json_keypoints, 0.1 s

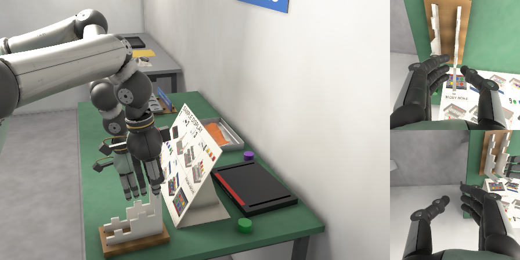R 483 -318 1146, 14 1 -99, -5 100 0, 21, tips 0 -20 145, 23 18 146, 0 19 146, -23 19 146. L 462 -81 975, 14 1 -99, -6 100 0, 21, tips 0 20 145, 23 -19 146, 0 -19 146, -23 -19 146. Base. Camera 367 -1024 1617, 26 87 -43, 96 -29 1
{"right": {"points": [466.4, -318.5, 1264.7, 483.7, -338.0, 1145.7, 481.5, -297.0, 1145.8], "thumb": [0.0, -19.9, 144.7], "index": [23.0, 18.5, 146.4], "middle": [0.0, 18.9, 146.3], "ring": [-23.0, 19.0, 146.3]}, "left": {"points": [444.7, -81.8, 1093.6, 460.7, -60.8, 974.8, 463.0, -101.5, 974.9], "thumb": [0.0, 19.9, 145.4], "index": [23.0, -18.5, 146.4], "middle": [0.0, -18.6, 146.3], "ring": [-23.0, -18.7, 146.4]}, "base": [0.0, 0.0, 0.000]}

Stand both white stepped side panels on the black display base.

{"right": {"points": [466.1, -318.8, 1265.1, 483.4, -338.3, 1146.1, 481.3, -297.1, 1146.2], "thumb": [0.0, -20.3, 144.8], "index": [23.0, 18.8, 146.5], "middle": [0.0, 19.2, 146.5], "ring": [-23.0, 19.3, 146.5]}, "left": {"points": [443.9, -81.4, 1086.2, 460.2, -60.6, 967.4, 462.5, -101.3, 967.5], "thumb": [0.0, 19.8, 145.5], "index": [23.0, -19.1, 146.4], "ring": [-23.0, -19.3, 146.6]}, "base": [0.0, -0.1, 0.000]}
